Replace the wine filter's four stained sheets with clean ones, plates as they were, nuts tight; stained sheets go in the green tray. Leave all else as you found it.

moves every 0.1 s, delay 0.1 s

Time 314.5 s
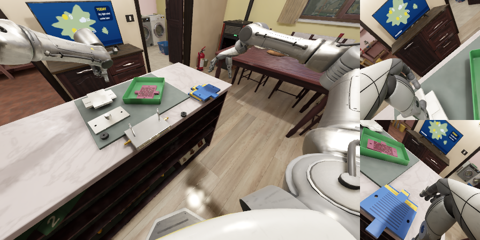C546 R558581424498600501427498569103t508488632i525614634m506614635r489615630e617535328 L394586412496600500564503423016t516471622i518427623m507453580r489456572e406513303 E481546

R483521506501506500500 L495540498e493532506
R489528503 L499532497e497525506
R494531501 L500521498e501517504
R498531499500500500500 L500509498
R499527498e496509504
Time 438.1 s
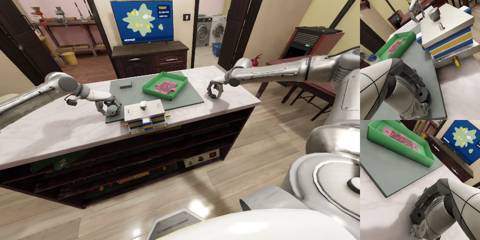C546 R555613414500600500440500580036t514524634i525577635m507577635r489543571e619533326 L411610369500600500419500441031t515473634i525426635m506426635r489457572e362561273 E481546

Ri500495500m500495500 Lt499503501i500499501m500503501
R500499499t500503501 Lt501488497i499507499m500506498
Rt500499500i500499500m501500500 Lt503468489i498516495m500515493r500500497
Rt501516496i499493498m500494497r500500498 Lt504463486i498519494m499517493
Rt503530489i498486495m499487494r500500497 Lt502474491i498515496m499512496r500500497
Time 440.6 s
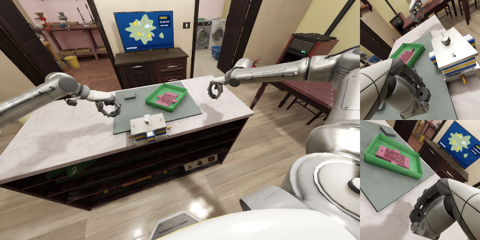C546 R555613414500600500440500580027t515528634i526572636m507571635r489547560e619532326 L411610369500600500419500441027t515471634i525427635m506430635r489453560e362561273 E481546

R492473495t500512497m500495498 L501488498500510500500t499490498i500506499
R478476484500498500500t500512497 L505485496500514500500t499491498i500505499
R463485475t500512497 L510485494501517500500t499492498m500502499
R455493471t500513497 L517490490500518500500t499493498
R452498470500499500500t500513497e489501511 L522495488500519500500t499493498i499504499m500502500r500501501
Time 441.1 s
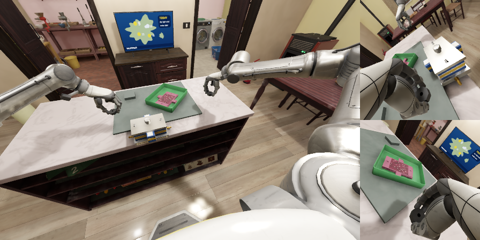C546 R544604407500600501438500578027t515528634i526571635m507571635r489547560e619529324 L414604368500600501408500461027t515471634i526427635m506430635r489453560e364559276 E481546

R452500469t500513497e487502513 L526498487500519500500t499493498i499505499
R452499469t500513497e485504515 L528499486500518500500t499491498
R453498469500499501500t500513497e481505517 L528499485499518500500t499491498m500503499
R453499469500498501500t500513497 L528499484499519499500t499491498r500500499
R452500469t500513497 L528499485500519499500t499490498i499506499
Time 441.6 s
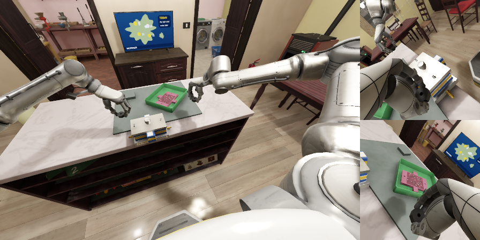C546 R519603392500600501437499578027t515528634i526571635m507571635r489547560e613530330 L428604361500600500400500494027t515471634i526427636m507429635r489454561e368560282 E481546

R452500469499499500500t500513497 L527499486500518500500t499491498
R452499469499499500500t500513497 L525500487500517500500t499492499
R453499470500498500500t500513496e465506522 L521501488500514500500t499493499i499505499m500502499
R453498470t500513496e463505521 L514506491500509500500t499494499r500500501
R454498470t500514496e461505520 L507508495499504500500t499495499i499503499m500501500r500500502
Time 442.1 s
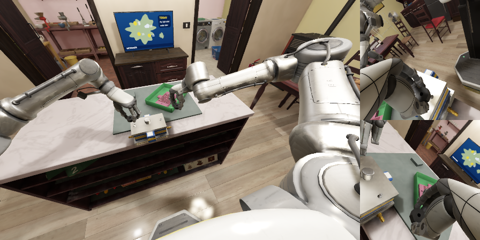C546 R494604376500600501435500576027t515528634i526572635m507571635r489547560e599534341 L441605355500600501403500523027t515471634i526427636m507430635r489454560e374562288 E481546

R455499470500499501500t500516496i499491498m499493498e460506518 L502506497t499496499r500501503
R461501475t500520495i499489497m499491497 Lt499496499
R475506483500499500500t500520495 Lt499496498r500501502
R488509491t500520495 Lt499495498m500501499
R497507496t500518495 Lt499494498r500500501
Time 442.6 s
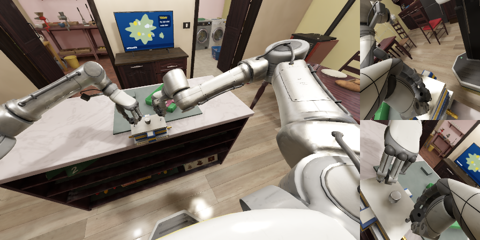C546 R476605364500600501434500575026t515529634i526571636m506571635r489547560e582537349 L442607354500600500403500525028t515472634i525427635m507429636r489455564e376563289 E481546

Rt500515496i498490497m500493498 Lt499491498i500505499m500503499
Rt500514496i498491497m500494498 Lt499486497i499508498m500505498r500499499
Rt500513497i498492498 L500499499t500484496i499509498m500506498r500499498
Rt500513497m500495498 Lt499485497r500499497
Rt500513497 Lt499487497
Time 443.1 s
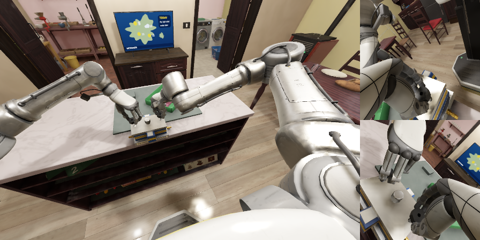C546 R475607364500600501434500575026t515528634i526571635m507571635r489547560e580539350 L442607354500600500403500525026t515470634i526427636m507430635r489454563e376563289 E481546

Rt500513497 Lt499488497i499508498m500504499r500499498
R501499500t500513497 Lt499490497i499507498m500503499
Rt500513497 Lt499491498i499506498
Rt500513497 Lt499492498i499505499m500502499
Rt499513497 Lt499492498
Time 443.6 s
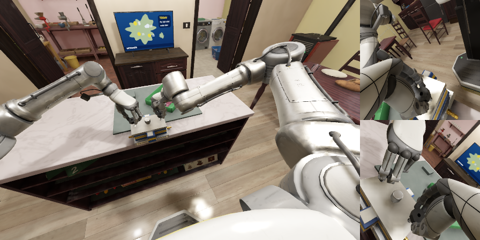C546 R475607364500600501434500575026t515528634i526571636m507571635r489547560e581539349 L442607354500600500403500525026t515471634i526427635m507430635r489453560e376563289 E481546

Rt499513497m500495499 Lt499491498i499506499m500503499
R500500498499500500500t499513497 L501501499t499491498
R500503498498500500500t499513497 L502504500499500501500t499491498
R500505498t499512497i499493498 L502505500498500501500t499491498
R500505499t499512497 L502505500t499492498e504498504
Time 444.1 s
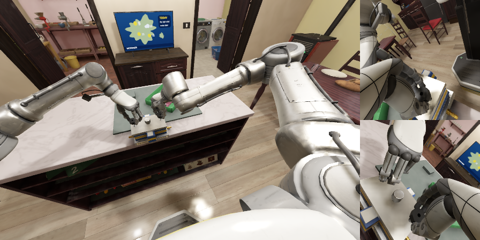C546 R475608364500600499434501575027t515528634i526571636m507571636r489547560e581539350 L443608354499600499403500525027t515471634i526427636m507430635r489453560e376563289 E481546

R500505499t499512497m500496498 L501505499t499492498m500502499e503500503
R500505498t499512497 L500505498t499492498
R500505498t499512497 L500505498t499491498
R500505499t499513497i499492498m500494499 L500505499t499491498
Rt499516496i498490497m500493498 L500503499t499490498m500503500
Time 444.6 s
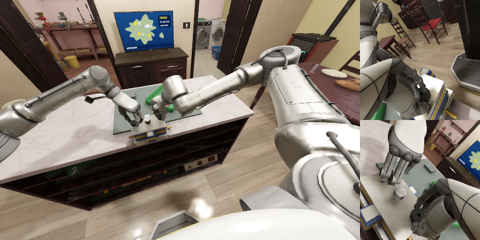C546 R475611364500600499434501575027t515528634i526571635m507571635r489547560e580541350 L443611354499600498403500525027t515471634i526427636m507429635r489453560e377564290 E481546

Rt499516496 Lt499491498
Rt499515496i498491498m500494498 Lt499491498m500503499
Rt499515496 Lt499492498
Rt499515496 Lt498493498i499505498m500502499
R501499499501502500500t499514496m500495498 L500499498501502500500t498493499i499505499
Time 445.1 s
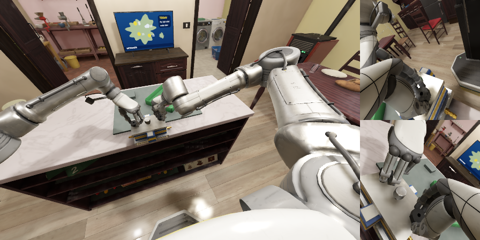C546 R475611364500600499434501575026t515528634i525571636m507571635r489547560e580542350 L443612354499600498403500525027t515471634i526427636m507430635r489453560e377565290 E481546

R501499499502506500500t499513497i499492498 L499499497502506499500t499492499r500501501
R500499499502514500500t499513497 L499499497502514499500t499490498i499506499m500503499
R500499499501523499500t499513497 L499499498501523499500t499492498
R499499499500528500500t499513497e473503506 L500499498501528500500t498494498i499505498m500502499
R500499499500529500500t499513497 L500499498500529500500t498495499i499505499m500501500
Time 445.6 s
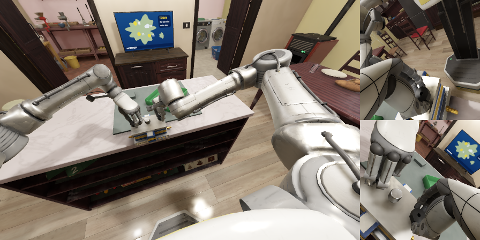C546 R475611364500600500454500589026t515528634i526571636m507571635r489547560e576544351 L442612354501600501412501548027t515470634i526427636m507429635r489454561e380565292 E481546

R500499498501530500500t498513497 L499499498500529501500t498494499r500500501
R499499498501529499500t499511497i499493498m500496499 L499499499500529501500t499493498m500502499e524486519
R499500498500522499500t499505499i500497499m500498499 L499499499500522501500t499497499i500502499m500501499e519482516
R499500499500511499500t500499500i500501500m500501500 L499499498500511501500t500501500i500500499m500501500r500500499
R500500499500502499500 L499499498500502501500m500499500
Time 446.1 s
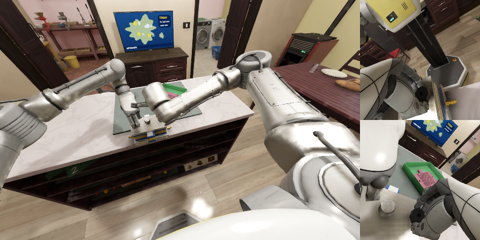C546 R475612364500600500499500600028t515527634i526572636m507571635r489547560e563546353 L442612354501600500443500582028t515471634i526426636m507428635r489454562e390561301 E481546

R500500499501497499500m500501500 L499500498500497500500t500501500i500499500
R500500498501495500500t500499500i500501500m500501500 L499500499500494500500t500501500m500499500
R500500498500493500500t500498500i500502500m500502500 L499500499500492500500t500502500i500498500m500498500
R500500499499479500500t499495500i500507500m500507500r500499502e519497497 L500499499500479500500t499506500i500495500m500494500r500501502
R500499499500461500500t499495500i500508500m500509500r500498505 L500499498500462500500t499506500i500494500m500492499r500502505e472502479
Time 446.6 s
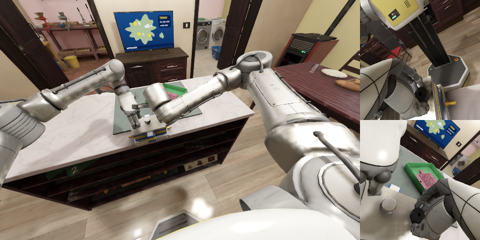C546 R475612364501600501490499599033t514525634i526575636m507574635r489547560e564546353 L442612354500600500436500577033t515473634i526424635m506425635r489454561e389560300 E481546

R500499499500450500500t500497500i500505500m500506500r500499506 L500499498500451500500i500497500m500494500r500501506
R501498498500446500500m500501500r500499506e540490489 L500498498501447499500m500498500r500501506
R501499499499446500500r500499505 L500498499501447499500r500501505e464497465
R501499499499446500500i500499500r500498504 L500499499501447499500m500501500
R500498500499452501500r500499503e501465495 L500499499501454498500
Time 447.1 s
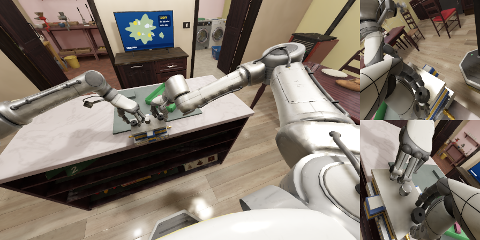C546 R475612364502600501415502553043t514521634i526581636m507580635r489544569e581540349 L442612354499600500400499499043t514479634i526419635m507419635r489457570e372560286 E481546

R500498500499461502500e486461497 L501500498501463498500r500500501
R500497501500468501500 L500499498501468499500
R500498501500469500500e485491502 L501499498501468499500
R499498500500466500500e494529508 L502498498501466499500
R500499498499463500500e494548511 L502499499500464499500
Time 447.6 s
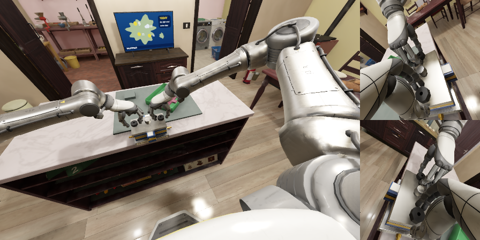C546 R475612365501600502401501488043t514521634i526580636m507580635r489544571e578525348 L442612354500600500422500437043t514479634i526419635m507420635r489457571e363557275 E481546

R501499498499459500500 L502499500500460499500
R501499498499452499500 L502500499500455500500
R500499498499447499500 L501499498501450500500
R500499498499446499500e448518508 L501499499501448500500
R500500499500446499500 L501499499500447500500
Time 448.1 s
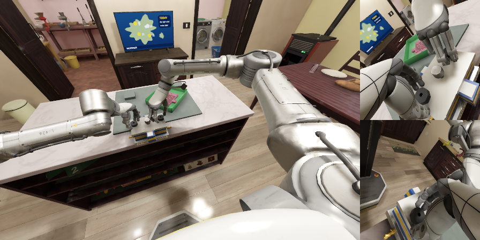C546 R475612364499600501442500419043t514521634i526580636m507580635r489544571e568545353 L442612354501600500491500400043t514479634i526419635m507420635r489457571e365567276 E481546

R500499499501446498500e442506502 L501499499500447501500
R501499499500457498500t500503500i500495500m500497500e452500499 L502499499500458502500t501497500i500503500m500503500e532506531
R501499499500478498500t501505501i500493500m500495500 L502499499500479502500t501495500i500506500m500505500
R501499499501495498500i500493500m500495500 L501498498499496501500t501495500i500504500m500505500
Rt501504500i500495500m500495500 L501499498499502501500t500501500i500505500m500505500
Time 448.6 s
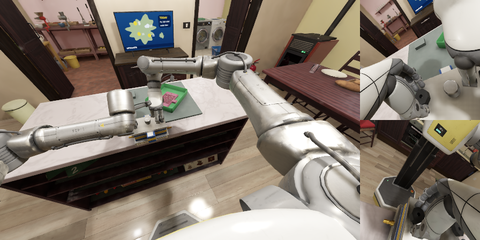C546 R475612364499600500506500400034t514524634i526575636m507576635r489544571e547546354 L442612354501600501555500417036t514476634i526424635m506423635r489457571e378573289 E481546

R501499499501502499500t500502499i500498499m500499499 L501499499t500502500i500504500m500505500
Rt501508498i499495499m500498499r500500499 Lt500497500i500501500m500501500
Rt501514497i499492498m500495498r500500497 Lt502481496i499506498m500506497r500500498
Rt501514497i499491498 Lt500499500i500501500m500501500r500499500
Rt501514496i499490497m500495498r500500497 Lt500492499i500502500m500503500
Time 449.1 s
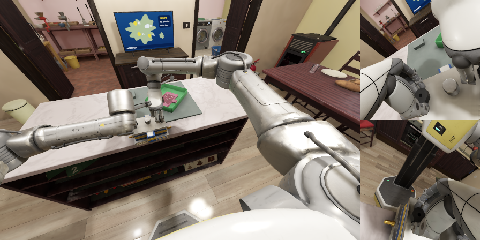C546 R475612364500600501504501400027t515529634i526572636m507572634r489544569e547546354 L442612354501600500553500415028t515473634i525429635m506429634r489457570e378573289 E481546

Rt501516496m500495498r500500497 Lt502480494i499509498m500508497r500500498
Rt501517495i498489497m500494498r500500497 Lt503467488i498514495m500513494r500500497
R502498499t501516495i498490497m500495498r500500497 Lt503472491i498512497m500511496r500500497
Rt501515496r500501497 Lt502475492i498510497m499509497r500500497
Rt501516495r500501497 Lt502478493i499509497m499508497r500500497
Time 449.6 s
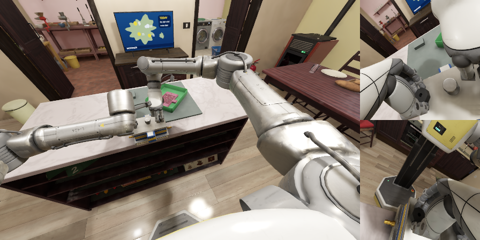C546 R475612364501600501504501400026t515529634i526572635m507572634r489544564e547546354 L443612354501600500553500415026t515472634i525430635m507431634r489456568e378573289 E481546

Rt501519495i498488497m500494498r500501497 L501499500t501482495i499507498m500506498r500500497
Rt501522493i498487496m500492497r500501498 Lt501485496i499505498m500504498r500499497
Rt500515496i499490497m500495498 Lt501487497i499504499m500503499r500499497
R501500499500503500500t500516495i499489497r500502499 L501499500500503500500t500488497r500499497
R501500499500507500500t501519495i498488497m500494498 L501499500500507500500t501486497i499505499m500504499
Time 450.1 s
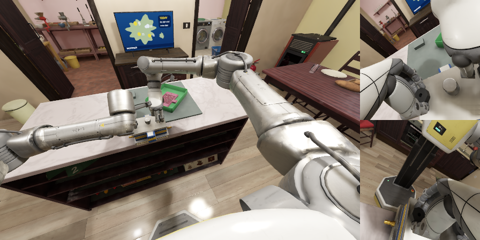C546 R475612364501600501504501400026t515529634i526572635m507571634r489546561e547546354 L443612354500600500553500415027t515472634i525429635m506430634r489455563e378573289 E481546

R501499499500520501500t500518495i498489497m500495498 L501499500500520500500t501483495i499507498m500505498r500499498
R501499499500534501500t501519495m500494498e529497500 L501499500501533500500t501482495m500506498e477490479
R502499499500541501500t501521494i498487497m500493498 L501499500501540500500t501482495r500499499
R502499499500543501500t501522493i498487496 L500498500500542500500t501480494i500507498m500506498
R501499499500543501500t501522493e538489495 L500499500500543499500t501479494i499508498
